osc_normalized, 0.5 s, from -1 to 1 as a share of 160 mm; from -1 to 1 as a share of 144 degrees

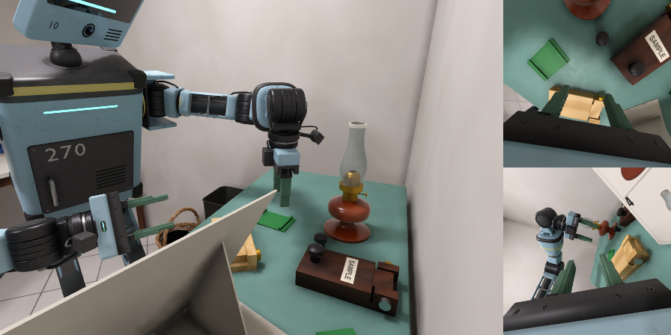R 504 18 1019, 28 96 2, 47 -12 -87, 44. L 589 271 1001, -5 2 -100, 79 -61 -5, 65. Base. Camera 983 -201 1283, -68 65 -33, 70 72 -1

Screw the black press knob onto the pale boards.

[0.000, 0.000, 0.000, 0.000, 0.000, 0.000, 0.19, 0.375, 0.385, -0.306, 0.004, -0.020, 0.355, -0.17, 0.000, 0.000, 0.000]
